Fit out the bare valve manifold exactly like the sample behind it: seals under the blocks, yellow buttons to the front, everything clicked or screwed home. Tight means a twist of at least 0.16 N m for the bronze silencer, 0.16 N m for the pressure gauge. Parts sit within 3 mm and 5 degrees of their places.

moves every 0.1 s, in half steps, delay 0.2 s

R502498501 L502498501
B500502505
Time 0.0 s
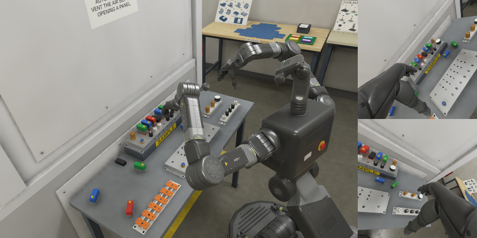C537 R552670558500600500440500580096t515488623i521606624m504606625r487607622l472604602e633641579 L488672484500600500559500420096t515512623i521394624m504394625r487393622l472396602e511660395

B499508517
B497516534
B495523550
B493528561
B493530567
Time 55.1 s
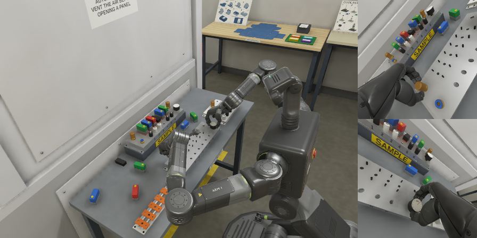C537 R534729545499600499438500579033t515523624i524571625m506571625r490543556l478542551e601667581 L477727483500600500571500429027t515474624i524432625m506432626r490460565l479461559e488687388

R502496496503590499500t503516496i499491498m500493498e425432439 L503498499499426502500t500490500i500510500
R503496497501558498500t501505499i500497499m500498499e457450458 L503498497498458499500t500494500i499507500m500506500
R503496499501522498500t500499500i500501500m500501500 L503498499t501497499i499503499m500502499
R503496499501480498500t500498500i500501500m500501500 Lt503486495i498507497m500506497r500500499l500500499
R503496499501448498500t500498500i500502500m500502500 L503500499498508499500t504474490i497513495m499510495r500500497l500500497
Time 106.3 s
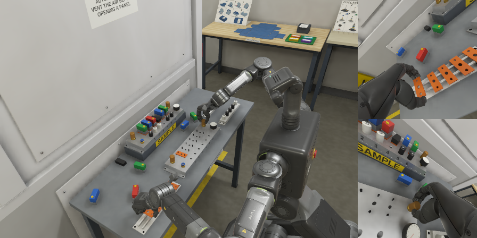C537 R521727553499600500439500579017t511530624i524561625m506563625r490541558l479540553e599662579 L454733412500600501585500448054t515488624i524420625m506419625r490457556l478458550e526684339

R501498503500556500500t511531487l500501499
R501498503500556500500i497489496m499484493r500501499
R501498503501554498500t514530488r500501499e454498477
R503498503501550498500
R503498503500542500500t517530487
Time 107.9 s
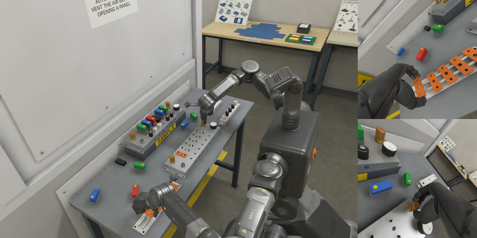C537 R521727554500600501508499600018t507529624i524562625m506561624r490543556l478542551e583662571 L454733412500600501585500448054t515488624i524420625m506419625r490457556l478458550e526684339

R500498500499492502500t503495500i500506500m500506500r500499502l500499501
R498498499499470502500t506495500r500497503l501497503e517494510
R498498499500442500500t507497500r500498506l501498505
R502498501500412500500t505500501m501502501r500499504l500499503e566496534
R504498500500398500500t503505501i499497501m501497501r500500507l500500506
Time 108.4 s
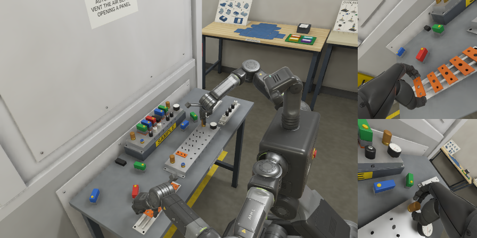C537 R520727553500600500488500599029t512524624i524568625m506567624r490540559l479539554e586661573 L454733412500600501585500448054t515488624i524420625m506419625r490457556l478458550e526684339

R507498499500408500500t501511500i499491500m500491500
R505498498500430500500t501505499i499498500m500498499e561510526
R503498499499464502500t501515496i499494498m499495498r500501499l500500499
Rt501524491i498491496m500490495r500500497l501500497
Rt502529488i498487495m499486494
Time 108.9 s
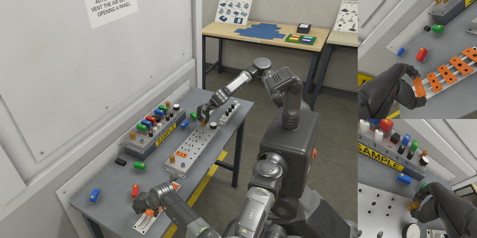C537 R521727553500600500429500571020t516529624i523564625m506564625r490540566l478539559e602663580 L454733412500600501585500448054t515488624i524420625m506419625r490457556l478458550e526684339

R499496502500502500500r500500497l501501497
R499496502500504500500t502528488i499487496m499486494r500500497
Rl500500498 Lt502488499i499506499
Rt501528489r500500497l500500498
R501496503500506500500l500500498
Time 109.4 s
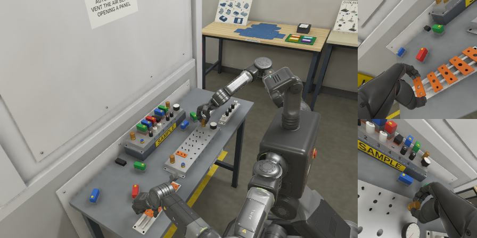C537 R521727553500600500430500572016t516531624i524562625m505563624r491540561l479540555e602663580 L454733412500600501585500448054t515488624i524420625m506419625r490457556l478458550e526684339

R501496503500518500500
R500498504499532502500m501487494r499501498l500501498
R500498504499544502500e462492483
R500498504500552500500
R500498504500556500500t505529488i497490496r500501498l500501499
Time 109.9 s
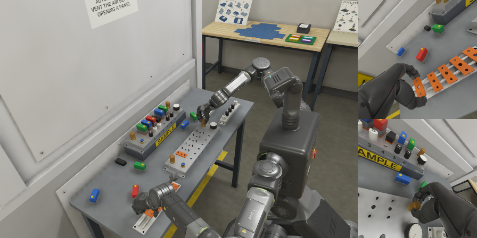C537 R521727553499600500445500583016t513531624i524561624m506563624r490541558l479541552e598662578 L454733412500600501585500448054t516488624i524420625m506419625r490457556l478458550e526684339

R500498504500556500500 Lt501487499
R502498505500558500500e454496475
R504498506501556498500t513529488i498492497m498484493r500502499
R506498507501550498500
R505498504500540500500t517529488
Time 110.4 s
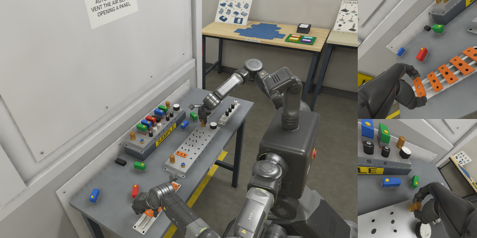C537 R520727553499600500488500599015t506532623i523559624m507564625r490542556l478542551e586661573 L454733412500600501585500448054t516488624i524419625m506419625r490457556l478458550e526684339

R503498503500524500500
Rt519529488
Lt500487499
Rt519529488i497488496m501488495
Rt517527490i497489496m500490496
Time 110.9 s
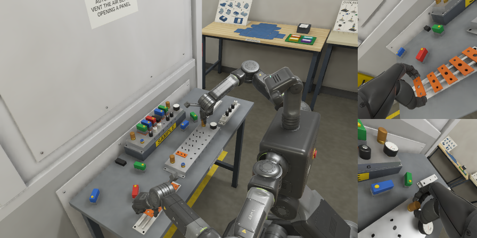C537 R521727553500600500506500600014t508532623i524561624m505560624r490543556l478542551e583662571 L454733412500600501585500447054t516488624i524419625m506419625r490457556l478458550e526684339

R498496504t508512497i499495498m500496498
R500496504500504500500t499500500i500499500m499500500
R503496503t499499500i500501500m500501500
Rt500499500i500502500m500502500
Rt501499500i500503500m500503500
R502498501t501497499i500504500m500504500
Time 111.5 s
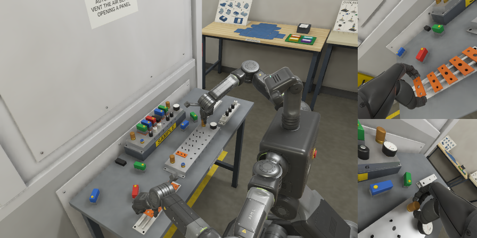C537 R521727553500600500507500600018t506529624i524562625m505561624r490543556l478542551e583662571 L454733412500600501585500448054t516488624i524419625m506419625r490457556l478458550e526684339

R500498500500480500500t505495500i500504500m500505500r500498504l501498502
R496498498500454500500t508496501m501504501l500498505e527494512
R498498499500424500500t507498501r500498507l500499504 Lt499487499m500506499
R503498499499400502500t504501501i499501501r500499508l500499507e580500541
R507498499499400502500t501507501i499495501m501495501r500499506l501499505
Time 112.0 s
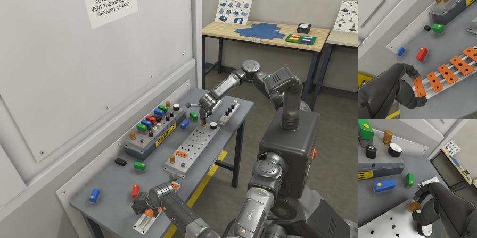C537 R520727553500600500487500599028t513524624i524567625m505567624r490541559l478540554e588661574 L454733412500600501585500448054t516488624i524419625m506419625r490457556l478458550e526684339

R507498499500416500500t500511500i500490500m500490500
R503498499500446500500t501507498i500497499m500497499l501500500e548508520
Rt501516495i499495498m500494497r500500497l500501498
Rt502527489i498491496m500490494l501500497
R502498501499502502500t502529488i498488496m499487494r500500497l501500497
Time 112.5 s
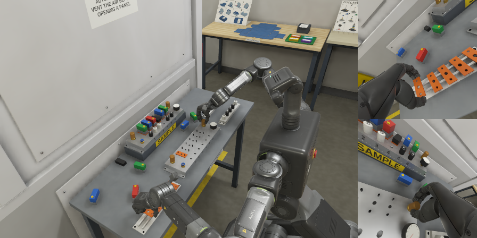C537 R521727553500600500428500569019t516529625i524563625m506564625r490540566l479539559e603663580 L454733412500600501585500448053t514488624i524420625m506419625r490457556l478458550e526684339

Rt502530488i498487496m499485494r500500497l501500497
R501496503500504500500r500500497
Rt501524491i498490497m500487495r500500497l500500498 Lt502487499
R501498503t500520493i499493498m500490496r500500497l500500498
R501498503499512502500l500500498
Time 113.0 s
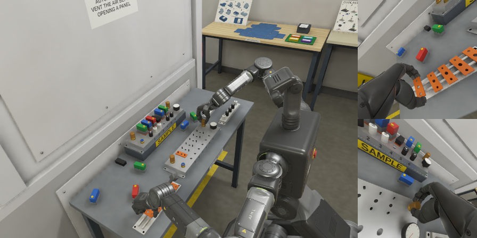C537 R521727553500600500429500570016t516531624i523561625m506563625r490540561l479539555e602663580 L454733412500600501585500448053t514488624i524420625m506419625r490457556l478458550e526684339

R501498503499526502500t500523492i499492497m500489495r500501497l500501498
R501498503500540500500t501526490i498490496m500487494
R500498504500550500500t503529488i498489496m499485493l500501499e455490479 Lt500486498i500507500
R500498504500556500500r499501499l500501499
R502498505500556500500t507530488
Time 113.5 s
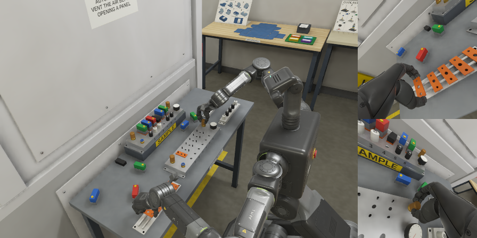C537 R520727553500600500444500583016t513531624i523560624m507564625r491541557l479540552e596662578 L454733412500600501585500448054t516488625i524419625m506419625r490457556l478458550e526684339

R502498505501556498500i498492497m500484493r499501499l500501499e454494475
R504498506501556498500 Lt501488499i499506500
R504498506501554498500t514529488r500502499 Lm499505499
R506498507500548500500 Lt501489499
R505498504500534500500t517530488
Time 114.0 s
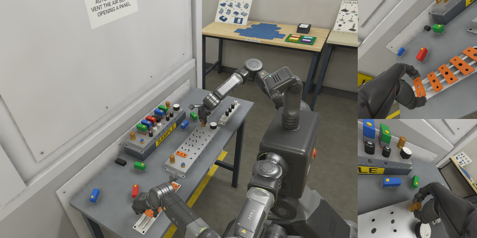C537 R520727553500600500488500599015t505531623i523558624m507564625r490542556l478542551e585662572 L454733412500600501585500448053t515488624i524419626m506419625r490457556l478458550e526684339

R503498503 Lt501488499m500506499
Rt520530488i498492497 Lt501487499i500507499
hold
Rt520531487i498490496
Rt513521493i499493497m499491496 Lt500488499
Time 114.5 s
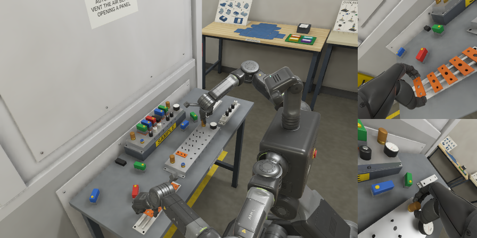C537 R521727553500600500506500600015t507531623i523560624m506562625r490543556l478542551e583662571 L454733412500600501585500447053t515488624i524419626m506419625r490457556l478458550e526684339

R497498503t502505499i500498499m500499499
Rt499499500i499500500m500502500
Rt499499500i499501500m501503500
Rt500499499i500502500
Rt501499500i500503500m500503500
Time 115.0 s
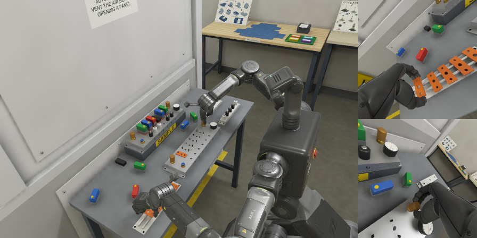C537 R521727553500600500507500600018t506529624i523561624m506563625r490543556l478542551e583662571 L454733412500600501585500448054t515488624i524420625m506419625r490457556l478458550e526684339

Rt504494500i500506501m500506501r500499502l500499501
Rt508495501i500505501r500497503l501497503
Rt508496501m500503501r500499505l501498505
Rt506500500i501502500r500499503
Rt503501500r500501505l500500502
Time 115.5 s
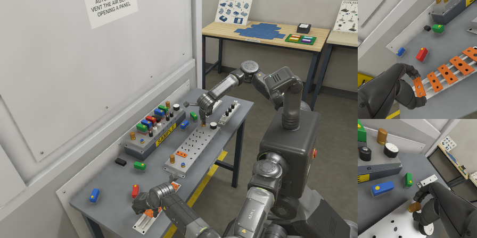C537 R520727553500600500507500600030t511523624i523567625m507569625r490541558l478540553e583662571 L454733412500600501585500448054t515488624i524420625m506419625r490457556l478458550e526684339

Ri500501500r500499505l500501503
R502496501r500499505
Rt500501500l500500503
R502492501e499488497
R504482500e501472489
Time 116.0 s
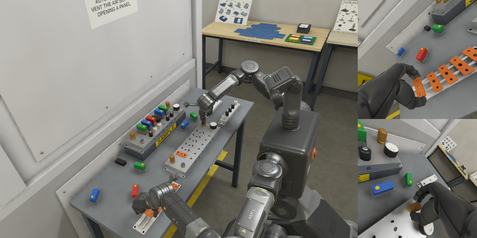C537 R520727554500600500507500600031t515524624i524569625m507569626r490540565l478540558e583662571 L454733412500600501585500448054t515488624i524420625m506419625r490457556l478458550e526684339

R506468501e508458488
R511450505e518460495
R520448514500492500500t500499500i500501500m500501499e533472509
R542470528500470500500e568488533
R563496544500446500500m500501500e607504554
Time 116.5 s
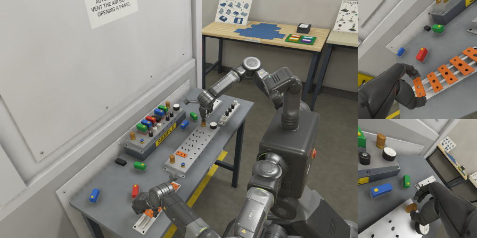C537 R521720554500600500506500600030t515524624i523569625m506569626r490540566l478539559e586654570 L454733412500600501585500448054t515488624i524420625m506419625r490457556l478458550e526684339

R582512557500430500500e646524565 Lt502488499i499506500m500505499
R593516562500420500500e676540558 L504496502499500502500
R595518561499418502500e696560543
R594518559500418500500 Lt501487499i499507499m500506499
R590518559500422500500
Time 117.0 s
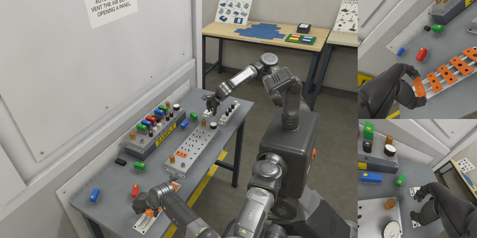C537 R539720566500600500454500589032t515523624i523570625m507571625r490540566l478539559e624661583 L454733412500600500585500447054t516488624i524419626m506419625r490457556l478458550e526684339

R579516554500434500500
R559512540500460500500 L500498500
R537508526500482500500
R517504512
hold
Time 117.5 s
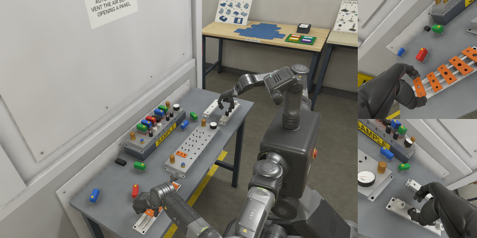C537 R558724579499600500416500554032t515523624i523570625m507570625r490540566l478539559e657679581 L455733412500600500585501448053t516488624i524420625m506419625r490457556l478458550e526684339

hold
hold
Lt499487499m500505499
hold
R497498501
hold
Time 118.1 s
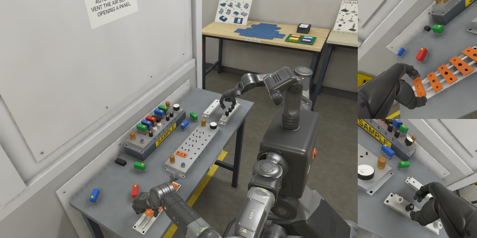C537 R559725579500600500415500553032t515523624i523570625m507570625r490540566l478539559e658679580 L454733412500600500585501448054t515488624i524420625m506419625r490457556l478458550e526684339

hold
hold
R502508501502500501500
R504518500
R504530500 Lt502486499
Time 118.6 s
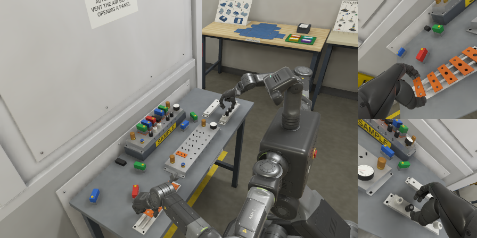C537 R558725580500600500415500553032t515523624i523570625m507570625r490540566l478539559e658679580 L454733412500600500585501448054t515488624i524420625m506419625r490457556l478458550e526684339

R502536501t500502500i500498500m500497500
R500534500t500508500i500493500m500491500
R500524500t500506501m500494500
Rt501509498i500496499m500496498r500500499
Rt500501500i500499500m500498500r500501500
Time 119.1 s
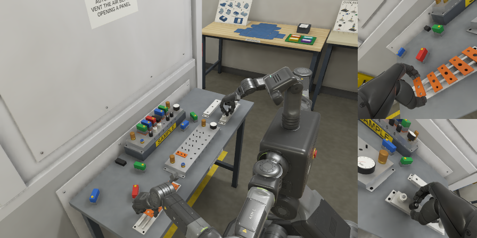C537 R559733579499600500415499553021t515529624i524565625m507564626r490540566l478539559e658681580 L454733412500600500585501448053t515488625i524420625m506419625r490457556l478458550e526684339

Rt500499500i500496500m500495500
Rt501508498i499496499m500496499r500500499l501500500
Rt502522493i499491497m499491496r500500497l501500498
R500496500t503525491i499492497m499492495
R500484500i499489496m499490495r500500497l501500497
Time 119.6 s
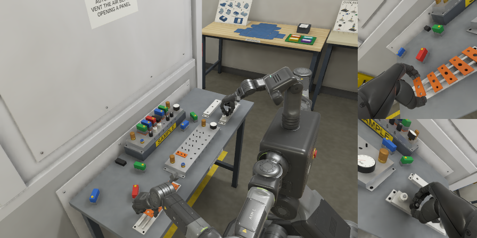C537 R559733579499600500415499553015t515532624i523562625m506562625r490541565l479539559e658681580 L454733412500600500585501448053t515488625i524420625m506419625r490457556l478458550e526684339

R500470500m500489495r500500497
R500448500t502521492i498488496l501500498
R497432497r500500497l500500498
R487434481
R473448459r500500497l500500498e458458509
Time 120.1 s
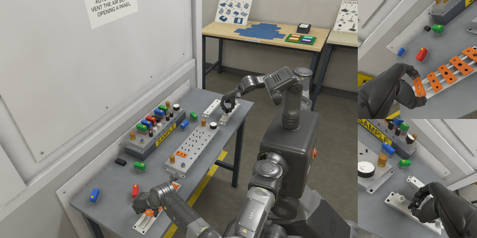C537 R559724579499600500415499553014t516534624i524562625m507562625r490540561l479539555e658679580 L454733412500600500585501448053t515488625i524420625m506419625r490457556l478458550e526684339

R456466432
R445480413t501521492r500501498l500501498 Lt500486498m500506499
R440490404
R439490404500502500500t502525490i497487496m499488495r499501498e385434502
R439492402t503528488i497485495m499486494r499501499l500501499e379430491
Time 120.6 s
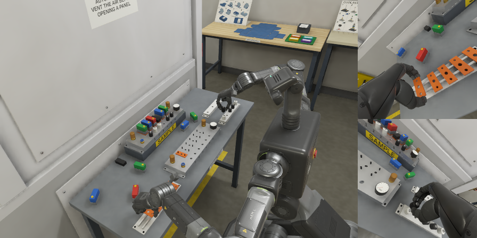C537 R548716562499600501415499553013t515534624i524562625m507562625r490541558l479540552e641667584 L454733412500600500585500448053t515488624i524420625m506419625r490457556l478458550e526684339

R439492402500502500500t503531486i497483494m499484493 Lt500487499i500506500
R439496402r500502499l500501499
R439500402
R439506402e376466454
R440508404497502501500e381470443
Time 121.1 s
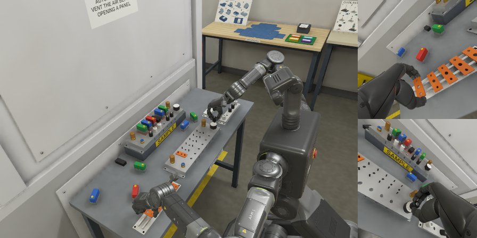C537 R532715537500600501416499554013t515534624i524562625m506561625r490543556l478542551e609653578 L454733412500600500585500448053t515488624i524419626m506419625r490457556l478458550e526684339

R442508405e387478435 Lt501488499m500505499
R442510405500502500500e389488430
R440512404t503530487i497484494e393496422 Lt501489499
R440510404499502502500e402502420
R443510404e412502414
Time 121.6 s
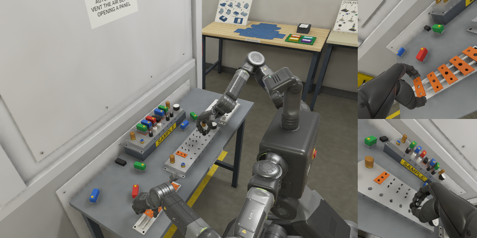C537 R516718513501600501417500555013t515534624i524562625m506561625r490543556l478542551e580648562 L454733412500600500585500448054t515488624i524419626m506419625r490457556l478458550e526684339

R442510405t503529487m499485493
R447514414
R457520430t503528488i497485494m499486493
R476526456
R490528482
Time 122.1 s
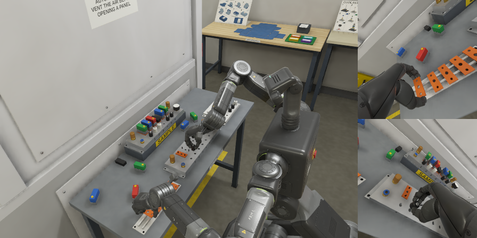C537 R502722490500600501417500556013t515534624i524562625m506561625r490543556l478542551e561651542 L454733412500600500585500448054t515488624i524419626m506419625r490457556l478458550e526684339

R501518498 Lt502488499m499505499
Rt503529487i498484494m500485493
R502500501
R502498501
R502498501
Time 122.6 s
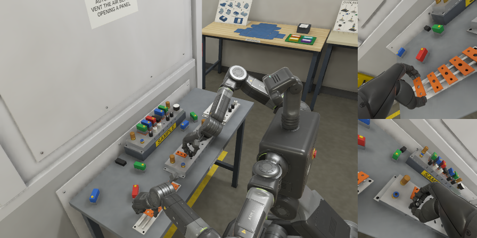C537 R501726487500600500417500556013t515534624i524562625m505561625r490543556l478542551e559654540 L454733412500600500585500448054t516488624i524419626m506419625r490457556l478458550e526684339

hold
Lt500487498
R504496502
Rt502528488m500486493
R504496502 Lt500487499i499507499m500506499
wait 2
Rt501525490i497486495m500487494
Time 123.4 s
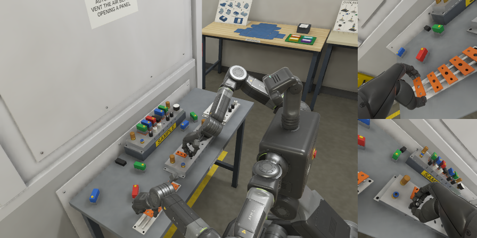C537 R501726488500600500417500556013t515534624i524562625m506561625r490543556l478542551e559654540 L454733412500600500585500448053t515488624i524419626m506419625r490457556l478458550e526684339

R504500502502502501500t500519493i497489496m500490495
R504504500503502503500
R504508500503500503500m499490495e493512497
R504510500e491526505
R504512502t502521492m499489495e491526505
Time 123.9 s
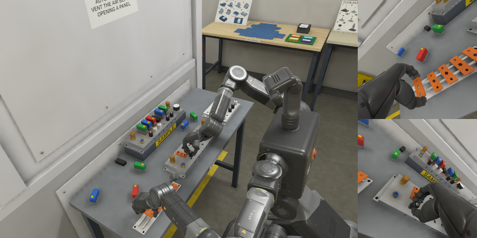C537 R501727488498600502418498557014t515533624i523562625m507561625r490543556l478542551e558654540 L454733412500600500585500448053t515488624i524420625m506419625r490457556l478458550e526684339

R504516502
R502514501
R504518502t502523491i498487495m500488494
R502514501
R504516502t502525490
